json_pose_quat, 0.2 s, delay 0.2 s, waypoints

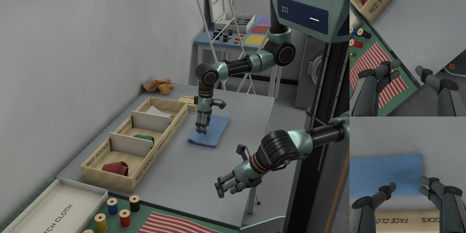R 313 -236 72, -2 -3 -100, 68 73 -4, 46, tips 0 -32 146, 12 31 147, -12 31 147. L 426 171 106, 33 -41 -85, -94 -8 -33, 30, tips 0 24 146, 12 -23 147, -12 -23 147. Base. Camera 833 838 800, -30 -82 -50, -94 35 -1
{"right": {"position": [0.313, -0.236, 0.072], "rotation": [0.005, -0.365, -0.931, 0.017], "gripper": 0.046, "thumb": [0.000, -0.032, 0.146], "index": [0.012, 0.031, 0.147], "middle": [-0.012, 0.031, 0.147]}, "left": {"position": [0.426, 0.171, 0.106], "rotation": [0.030, 0.681, -0.678, 0.275], "gripper": 0.030, "thumb": [0.000, 0.024, 0.146], "index": [0.012, -0.023, 0.147], "middle": [-0.012, -0.023, 0.147]}, "base": [0.000, 0.000, 0.000]}

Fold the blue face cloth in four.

{"right": {"position": [0.313, -0.237, 0.072], "rotation": [0.006, -0.372, -0.928, 0.013]}, "left": {"position": [0.427, 0.170, 0.106], "rotation": [0.027, 0.683, -0.676, 0.277], "gripper": 0.029, "thumb": [0.000, 0.023, 0.146]}, "base": [0.003, 0.002, 0.029]}
